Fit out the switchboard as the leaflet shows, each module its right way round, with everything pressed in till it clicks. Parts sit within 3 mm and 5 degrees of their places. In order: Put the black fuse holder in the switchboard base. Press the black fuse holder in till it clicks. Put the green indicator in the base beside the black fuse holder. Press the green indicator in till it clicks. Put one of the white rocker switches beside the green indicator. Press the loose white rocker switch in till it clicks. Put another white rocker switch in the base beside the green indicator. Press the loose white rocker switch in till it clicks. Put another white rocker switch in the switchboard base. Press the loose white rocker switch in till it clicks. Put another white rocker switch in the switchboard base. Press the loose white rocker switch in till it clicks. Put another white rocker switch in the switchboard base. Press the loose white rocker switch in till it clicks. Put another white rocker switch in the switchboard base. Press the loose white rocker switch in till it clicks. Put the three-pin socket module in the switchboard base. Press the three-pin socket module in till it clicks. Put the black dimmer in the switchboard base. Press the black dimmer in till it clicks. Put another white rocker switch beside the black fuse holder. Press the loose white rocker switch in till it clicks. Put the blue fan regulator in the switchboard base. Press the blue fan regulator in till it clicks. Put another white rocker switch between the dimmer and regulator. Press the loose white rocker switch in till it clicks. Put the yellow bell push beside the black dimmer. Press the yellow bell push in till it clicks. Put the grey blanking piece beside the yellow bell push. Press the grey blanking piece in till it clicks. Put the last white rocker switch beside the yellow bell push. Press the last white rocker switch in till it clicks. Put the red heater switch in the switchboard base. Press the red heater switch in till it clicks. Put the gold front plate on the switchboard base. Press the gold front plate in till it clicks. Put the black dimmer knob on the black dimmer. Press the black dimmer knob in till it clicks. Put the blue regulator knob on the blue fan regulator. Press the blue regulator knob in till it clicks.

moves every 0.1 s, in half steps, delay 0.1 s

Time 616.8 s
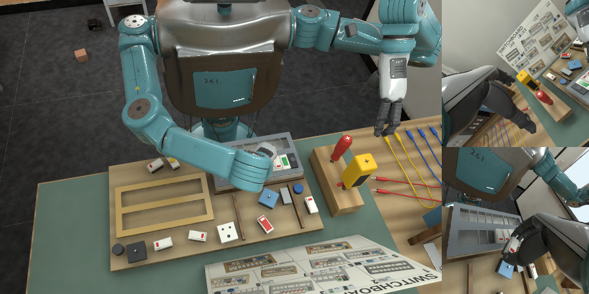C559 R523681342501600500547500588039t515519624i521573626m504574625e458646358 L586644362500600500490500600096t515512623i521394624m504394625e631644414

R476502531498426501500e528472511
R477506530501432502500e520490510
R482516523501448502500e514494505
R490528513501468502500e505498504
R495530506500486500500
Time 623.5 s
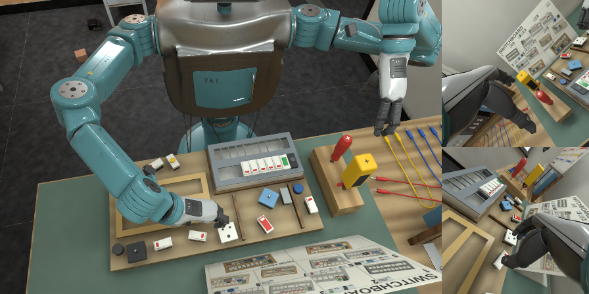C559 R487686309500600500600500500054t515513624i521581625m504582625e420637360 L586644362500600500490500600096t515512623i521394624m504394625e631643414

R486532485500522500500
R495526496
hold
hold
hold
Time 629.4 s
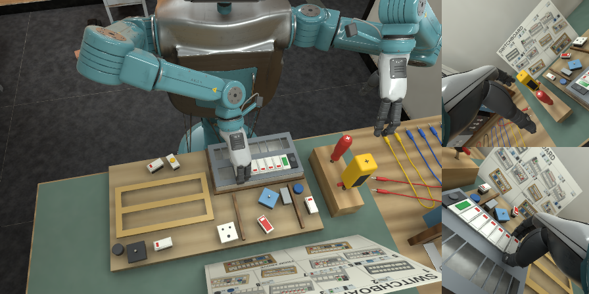C559 R512693349500600500521500402045t515516624i521576625m504576625e443609368 L586644362500600500490500600096t515512623i521394624m504394625e631643414

Rt500499500
R500500500
R500498500
R500480500
R498460501
R498464507
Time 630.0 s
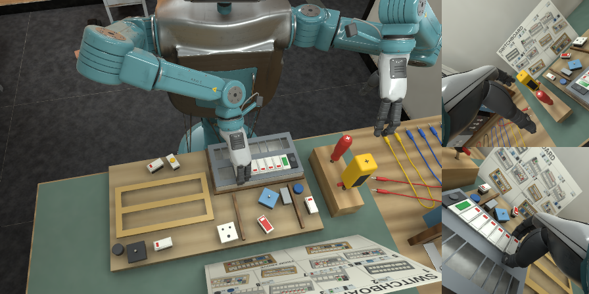C559 R512691349500600500521500402050t515514624i521579625m504579625e443608368 L586644361500600500490500600096t515512623i521394624m504394625e631643414

R496482515
R493494528
R491500534
R494506529
R498512517
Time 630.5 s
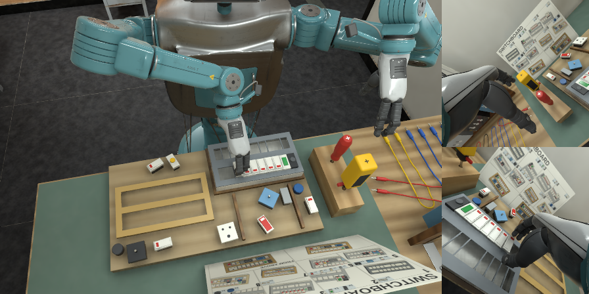C559 R511687355500600500521500402050t515514624i521579625m504579625e441605370 L586644362500600500490500600096t515512623i521394624m504394625e631643414

R499516508e508500501
R500518503
R500524500
R500532500
R498530501
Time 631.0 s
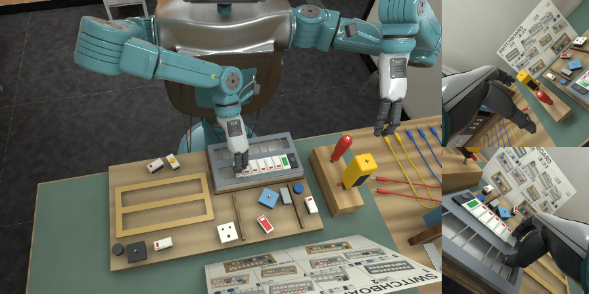C559 R511690357500600499521499402049t515514624i521579625m504579625e443606370 L586644362500600500490500600096t515512623i521394624m504394625e631644414

R498522501
Rm500502501
Ri501502501
Rm500503502
R498508501
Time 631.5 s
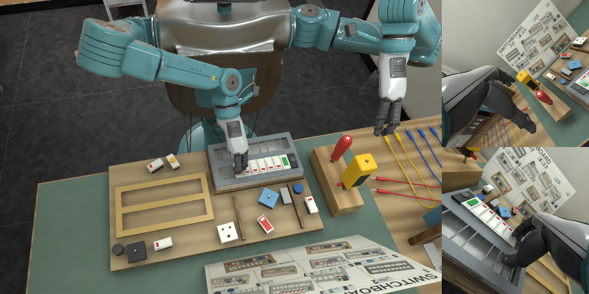C559 R511691357501600497521497402049t515514624i521578625m504578624e443606370 L586644362500600500490500600096t515512623i521394624m504394625e631644414

R499486498i501503501
R496470475t500498500i501505501m499505501
R492462436503498500500i500503500e461498502
R488474404503496500500i499501499m500501499e458508494
R487490382502494499500i499499499e466524485
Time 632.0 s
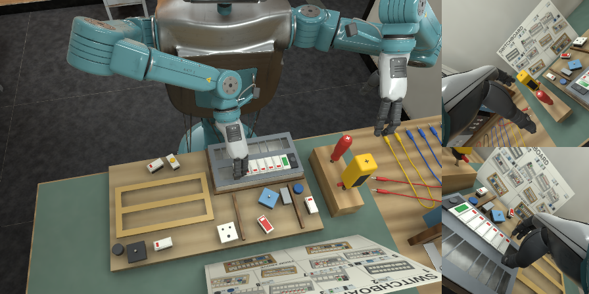C559 R510685348500600500522500402055t515513624i522582626m504583626e439606370 L586644362500600500490500600096t515512623i521394624m504394625e631644414

R485500374500494500500e476532481
R484504372500494500500
R484506379
R487510390497496500500
R492518416497496500500
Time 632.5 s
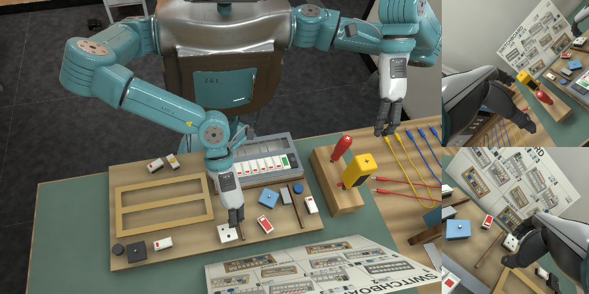C559 R506686317500600501526501403054t515512624i521581625m504582625e433614365 L586644362500600500490500600096t515512623i521394624m504394625e631643414

R496530451e510526487
R498530481
R499516496
hold
R500500500
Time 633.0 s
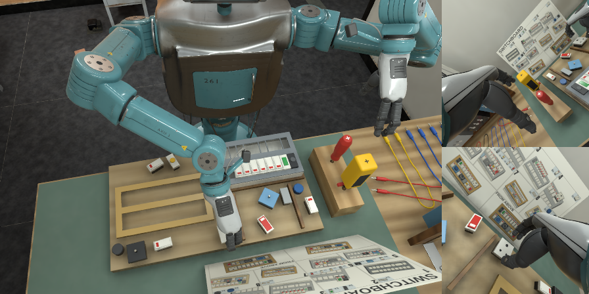C559 R504691308500600500528500404054t515512624i521581625m504582625e435621362 L586644362500600500490500600096t515512623i521394624m504394625e631644414

hold
R502504499
R500518500
R501532502
R501540502
R502538499t500503500i500497500m500497500
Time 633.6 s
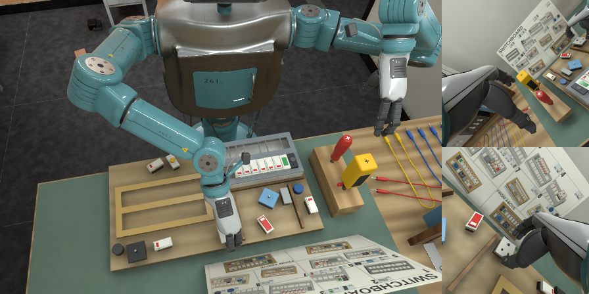C559 R504694308500600500528500404054t515512624i521581625m504582625e435622361 L586644362500600500490500600096t515512623i521394624m504394625e631644414

R500524500t500505500i500495500m500495500
R500512500i500495500m500495500
Rt500504500i500495500m500495500
Rt500504500i500496500m500495500
Rt500504500i500496500m500495500
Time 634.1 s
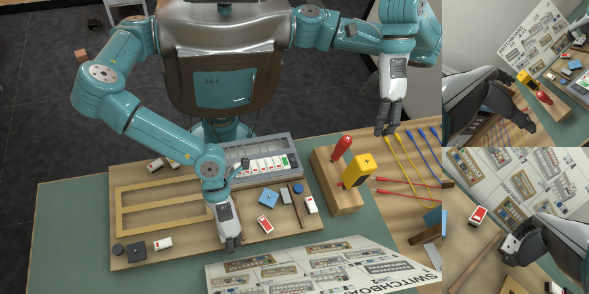C559 R505700307500600500527500404045t515517624i521576625m504576625e435625360 L586644362500600500490500600096t515512623i521394624m504394625e631644414

Rt501507499i500496499m500498499
Rt502525494i500485497m500493498
R500488500t504540486i499475493m500488496
R500466500t504541484i499474492m500486495
R499438506t504540485i499473491m500484495e492462516
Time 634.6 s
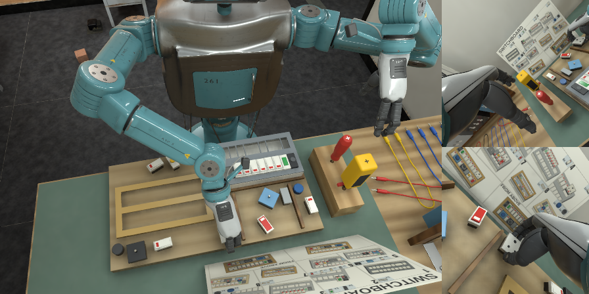C559 R505698307500600500528500404039t515520624i521574625m504574625e435625360 L586644361500600500490500600096t515512623i521394624m504394625e631644414

R499416516t503536488i500474493m501485496e491450522
R500420543500502500500t502532490i500478494m501487496e485446526
R499446581500504500500t501526493i500482496m501490498e482448529
R497474612500506500500t501520495i500487497m500493498e478450531
R498490624501508502500t500514497i500490498m500494499e489456528
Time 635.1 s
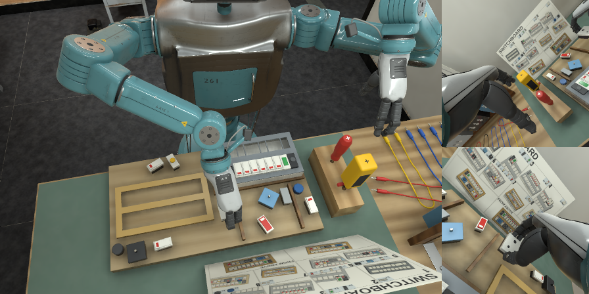C559 R505682320500600499526499403039t515520624i521574625m504574625e432613366 L586644362500600500490500600096t515512623i521394624m504394625e631644414

R497500620501508502500t500511498i500493499m500495499e499462526
R499508611503508500500t500510499m500496499e508468521
R498520584t501515497i500491498m500494498
R499530548t501522495i500487497m500492498
R500530520500502500500t502524494i500485497
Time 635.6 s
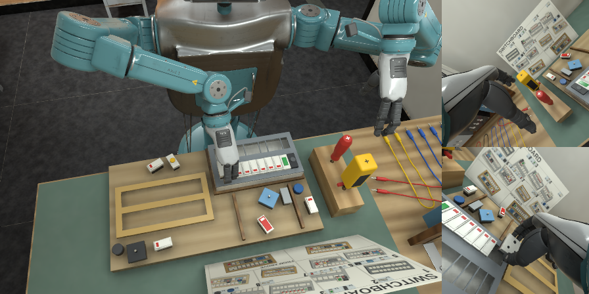C559 R504683346500600500520500402040t515518624i521573625m504574625e432604372 L586644362500600500490500600096t515512623i521394624m504394625e631643414

R500518507t502527493i500484496m500491497
R501504502501500502500
R500500500i499484496
Rt502525494
hold
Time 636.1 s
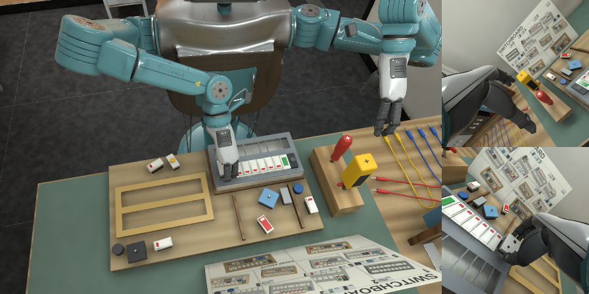C559 R504687348500600500520500402039t515519624i521573625m504574625e433605371 L586644362500600500490500600096t515512623i521394624m504394625e631644414

R500506500500502500500t502524494i500485497m501492498
R501512502t502523495i500486497
R500514500500502500500t502522495
R500514500i499487497
R500514500t502521495m500493498
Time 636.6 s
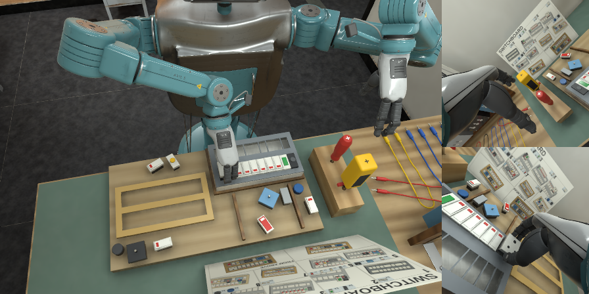C559 R504689348500600500518500402039t515519624i521573625m505574625e434606370 L586644362500600500490500600096t515512623i521394624m504394625e631644414

R500514500
R500516500
R500516500t502522495m500492498
R501510502
R500504500
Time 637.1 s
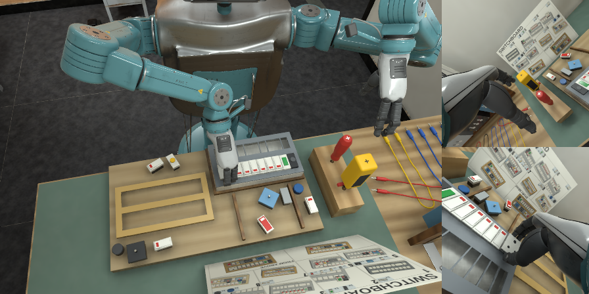C559 R504693348500600500518500402039t515519624i521573625m504574625e435609368 L586644362500600500490500600096t515512623i521394624m504394625e631644414

hold
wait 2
Rt501512498i500493499m500496499
Rt499500500i500499500m500499500
Rt500499500i500501500m500501500
Rt500499500i500502500m500502500
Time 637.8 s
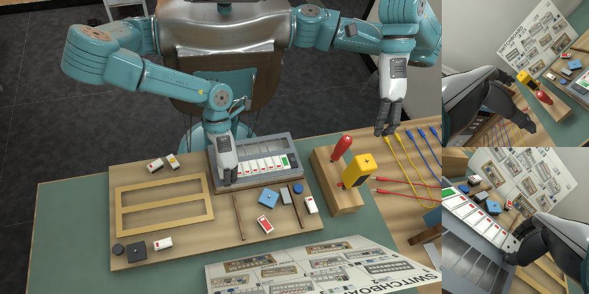C559 R504693348500600500518500402042t515517624i521574625m504574625e436609368 L586644362500600500490500600096t515512623i521394624m504394625e631644414

Rt500499500i500502500m500503500
Rt500498500i500503500m500503500
Rt500497500i500503500m500503500
hold
Rt500499500
hold
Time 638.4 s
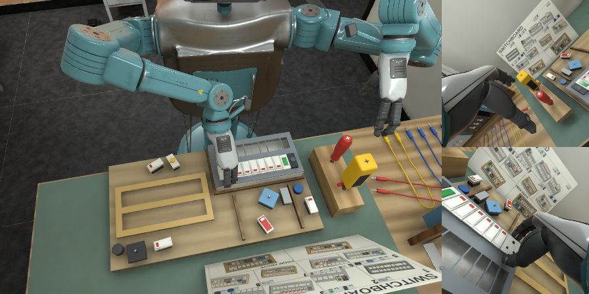C559 R504693348500600500518500402049t515514624i521578625m504579625e436609368 L586644362500600500490500600096t515512623i521394624m504394625e631644414

R500494500
R500482500
R500476500t500506500i500494500m500494500e494482512
R498478501t500512500i500489500m500489500
R500484500t500512500i500488500m500488500
Rt500511500i500493500m500493500
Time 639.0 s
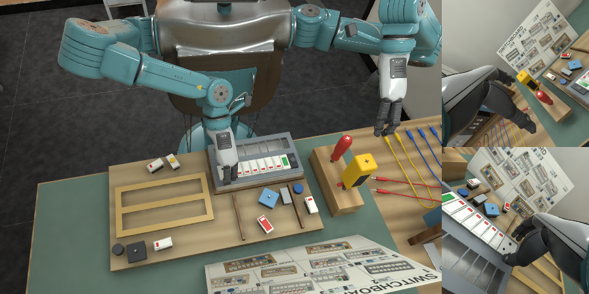C559 R504689348500600500518500402040t515519625i521573625m504574626e435606370 L586644362500600500490500600096t515512623i521394624m504394625e631643414

Rt501510498i500493499m500496499
R500502500t501500500i500498500m500498500
Rt500501500i500498500
R500506500t501515495i500490497m500494498
R500508500t499500500i500499500m500498500
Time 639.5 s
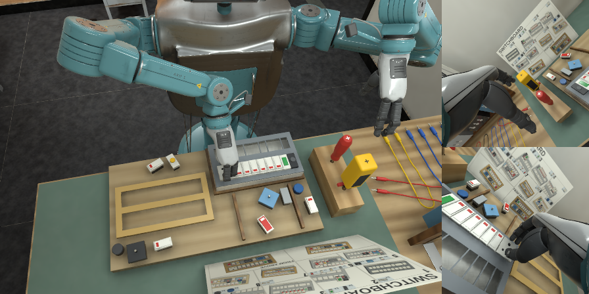C559 R504688348500600500518500402021t516529624i521564625m504566625e434606370 L586644362500600500490500600096t515512623i521394624m504394625e631644414

R500510500t500507498i500495499m500497499
R498516501t499492503i500505502m500502501
R500528500
R500528500i500504501m500501501
R498522501i500504501m500501501
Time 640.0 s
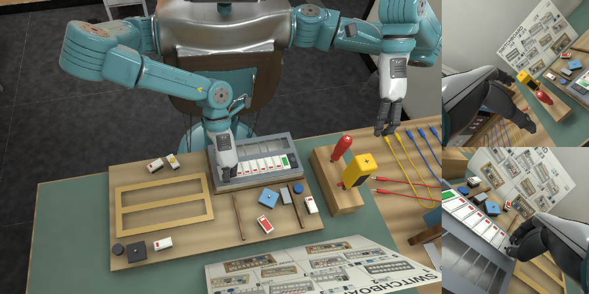C559 R504691348500600500518500402014t515533624i521560625m504563625e435608369 L586644362500600500490500600096t515512623i521394624m504394625e631643414

Rt501496501
Rt501495501i500504501
hold
R498518501t502494501i501505501
R497498500i501506501
R491478494t502490502i501509501m500504501e487484512
R468462471t501487501i500515500m500510500e453482518
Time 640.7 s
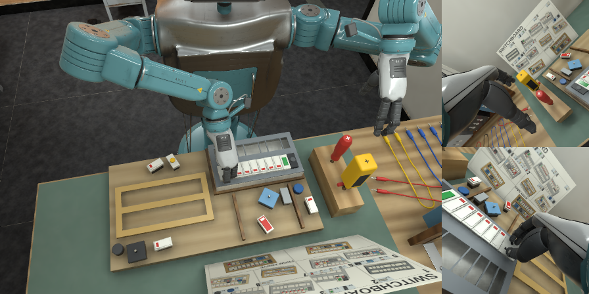C559 R504691348500600500518500402018t515530624i521563625m504564625e435608369 L586644362500600500490500600096t515512623i521394624m504394625e631644414

R442460446499498498500t499487500i499513500m500514500e424494519
R421478425t499488500i499512500m500514500e409510516
R409494413500496500500t499493499i500506500m500509500
R407502413
R407502413500496500500
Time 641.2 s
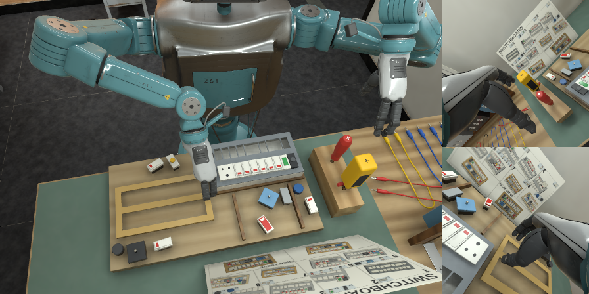C559 R489685333500600500520500402052t515513625i521581626m504580626e417609373 L586644361500600500490500600096t515512623i521394624m504394625e631644414

R405502411e427550510
R405502411498496501500
R407502413498496501500e448554507
R409502413e464548502
R414508419500498500500
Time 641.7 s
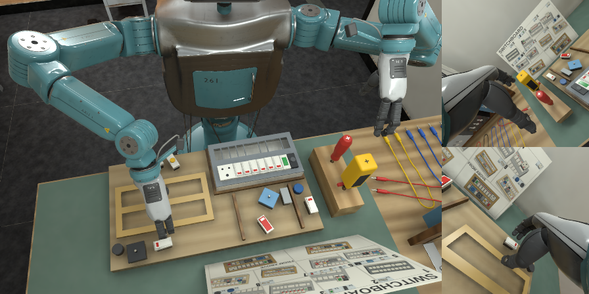C559 R464685310500600500524500403054t515512624i521581625m504581626e400621375 L586644362500600500490500600096t515512623i521394624m504394625e631643414

R425512431
R451524454498498501500
R475532476
R492524493
hold
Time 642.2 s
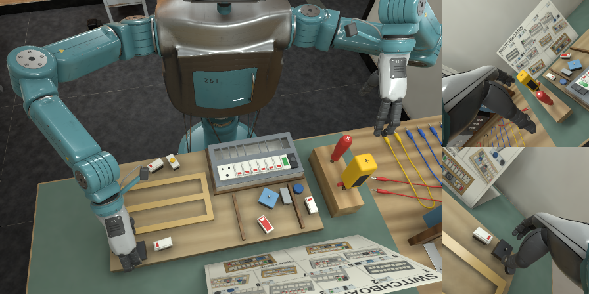C559 R448690296500600501525501403054t515512624i521581625m504581626e396629374 L586644362500600500490500600096t515512623i521394624m504394625e631644414

hold
R502500499
hold
hold
R500516500
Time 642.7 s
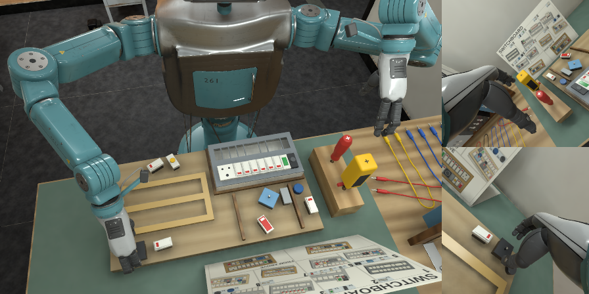C559 R448691295500600500525500403054t515512624i521581625m504581626e396630374 L586644362500600500490500600096t515512623i521394624m504394625e631643414

R500534500
R500542500
R502538499t500504500i500497500m500497500
R502524499t500506500i500495500m500495500e505506494
R500512500m500495500e503500498
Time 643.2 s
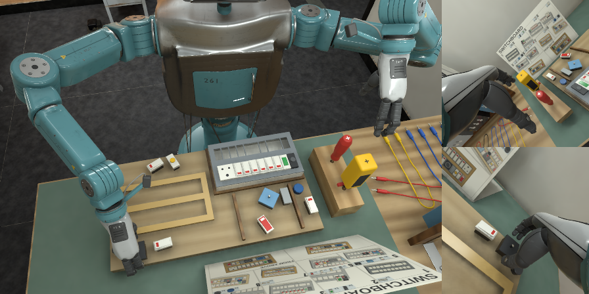C559 R448698295500600500525500403053t515513624i521581625m504581626e396633373 L586644362500600500490500600096t515512623i521394624m504394625e631644414

Rt500505500i500495500m500495500e500500500
R498502501i500495500m500495500
Rt500499500i500499500m500499500
Rt501516497i499490498m500495498
Rt503533490i499479494m500489496
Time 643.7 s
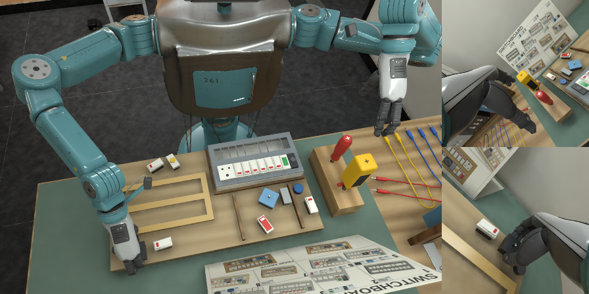C559 R448700295500600500525500403042t515518624i521575625m504575625e397633373 L586644362500600500490500600096t515512623i521394624m504394625e631643414

R500488500t504543484i499472491m500485495
R500468500t504540485i499474492m500486496
R504438502t504539486i499473492m501485496
R510416510t503535488i499476493m501486496e501464512
R530418527t502530491i500479495m501488497e505454514
R559444555t501524494i500484497m500491498
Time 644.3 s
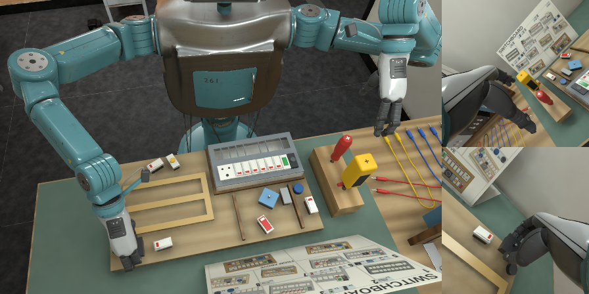C559 R449689296500600500525500403038t515520624i520574625m504574625e396629375 L586644362500600500490500600096t515512623i521394624m504394625e631643414

R579472578500502500500t501519496i500488498m500493498
R587490585t501514497i500490498m500494498
R589498585t500511498i500493499m500495499e532468493
R591500587502502499500t500510499m500496499e540466490
R591500587t501516497i500491498m500494499e552466486
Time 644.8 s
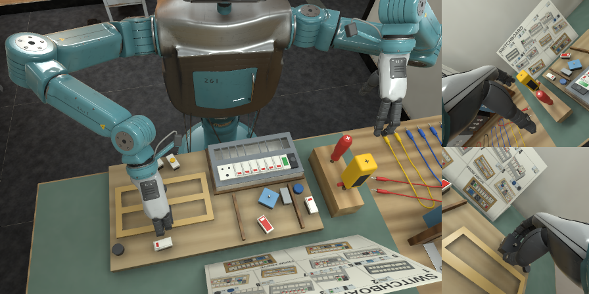C559 R468681314500600499524500403040t515519624i521574625m504574625e400619376 L586644362500600500490500600096t515512623i521394624m504394625e631644414

R589500588t502523495i500486497m500492498
R589500588500502500500t502525494i500485497m500491498
R588500587t502526494i499485497
R589500585503502500500t502525494e589468485
R589500585503502500500t502523495e600466493
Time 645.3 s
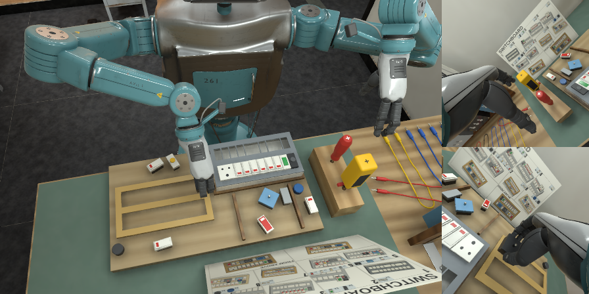C559 R492681337500600499522499402039t515519624i522573625m504574626e416611371 L586644362500600500490500600096t515512623i521394624m504394625e631644414

R591500587e603470497
R589500588500502500500t501520495i500487497m501492498e607478502
R585502583t501519496i500488498e606484508
R577508575502502499500t501518496i500489498m500493498e600490513
R558518557
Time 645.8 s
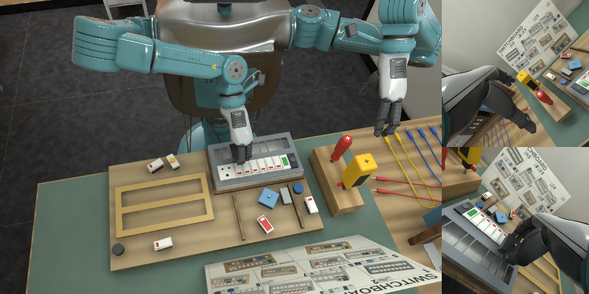C559 R515681360499600500520500402039t515519624i521573625m504574626e443604371 L586644362500600500490500600096t515512623i521394624m504394625e631644414

R531528532
R514528512t501517497
R504516502
hold
hold
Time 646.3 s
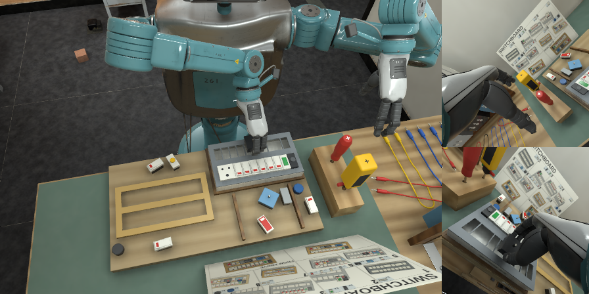C559 R523687368500600500520500402040t515519624i521573626m504574626e456606372 L586644361500600500490500600096t515512623i521394624m504394625e631644414

R498504501
R498510501
R500514503
R500512500e502518489
R500512500e501524484
